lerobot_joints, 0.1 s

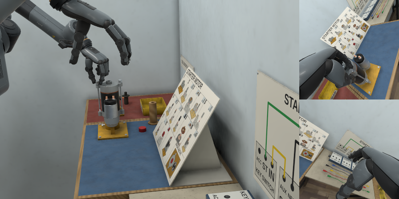R joints 57 79 -17 111 -102 96 -141, 501 -221 1285, 0 0 -100, 100 0 0, 96, tips 17 -13 122, 29 106 123, 6 107 125, -18 107 121. L joints 52 141 -96 128 -21 25 103, 355 422 1063, 1 0 -100, -92 40 -1, 9, tips 17 -28 124, 25 -64 124, 6 -44 75, -13 -40 66. Torso joints 735. Base. Camera 675 -1080 1461, -7 95 -31, 100 6 -5
{"right_j1.pos": 56.7, "right_j2.pos": 79.2, "right_j3.pos": -16.7, "right_j4.pos": 110.8, "right_j5.pos": -101.5, "right_j6.pos": 96.2, "right_j7.pos": -140.7, "right_grip.pos": 100, "right_thumb_x.pos": 16.8, "right_thumb_y.pos": -12.7, "right_thumb_z.pos": 121.9, "right_index_x.pos": 29.1, "right_index_y.pos": 106.0, "right_index_z.pos": 123.5, "right_middle_x.pos": 5.6, "right_middle_y.pos": 107.0, "right_middle_z.pos": 124.6, "right_ring_x.pos": -18.0, "right_ring_y.pos": 106.8, "right_ring_z.pos": 121.1, "left_j1.pos": 52.4, "left_j2.pos": 141.3, "left_j3.pos": -96.0, "left_j4.pos": 128.4, "left_j5.pos": -21.5, "left_j6.pos": 24.9, "left_j7.pos": 102.6, "left_grip.pos": 10, "left_thumb_x.pos": 16.7, "left_thumb_y.pos": -28.4, "left_thumb_z.pos": 123.5, "left_index_x.pos": 25.1, "left_index_y.pos": -64.5, "left_index_z.pos": 124.5, "left_middle_x.pos": 5.6, "left_middle_y.pos": -44.0, "left_middle_z.pos": 74.8, "left_ring_x.pos": -13.1, "left_ring_y.pos": -40.0, "left_ring_z.pos": 66.4, "t1.pos": 735.2, "forward.pos": 0.0, "left.pos": 0.0, "turn_left.pos": 0.0}

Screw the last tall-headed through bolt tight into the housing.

{"right_j1.pos": 56.8, "right_j2.pos": 79.2, "right_j3.pos": -16.7, "right_j4.pos": 110.8, "right_j5.pos": -101.6, "right_j6.pos": 96.2, "right_j7.pos": -140.7, "right_grip.pos": 100, "right_thumb_x.pos": 16.8, "right_thumb_y.pos": -12.7, "right_thumb_z.pos": 121.9, "right_index_x.pos": 29.1, "right_index_y.pos": 105.9, "right_index_z.pos": 123.5, "right_middle_x.pos": 5.6, "right_middle_y.pos": 107.0, "right_middle_z.pos": 124.6, "right_ring_x.pos": -18.0, "right_ring_y.pos": 106.8, "right_ring_z.pos": 121.1, "left_j1.pos": 52.3, "left_j2.pos": 141.7, "left_j3.pos": -96.1, "left_j4.pos": 129.0, "left_j5.pos": -21.6, "left_j6.pos": 24.0, "left_j7.pos": 102.8, "left_grip.pos": 10, "left_thumb_x.pos": 16.3, "left_thumb_y.pos": -29.1, "left_thumb_z.pos": 123.5, "left_index_x.pos": 25.2, "left_index_y.pos": -64.4, "left_index_z.pos": 124.5, "left_middle_x.pos": 5.6, "left_middle_y.pos": -43.3, "left_middle_z.pos": 74.5, "left_ring_x.pos": -13.3, "left_ring_y.pos": -40.1, "left_ring_z.pos": 65.7, "t1.pos": 735.2, "forward.pos": 0.0, "left.pos": 0.0, "turn_left.pos": 0.0}
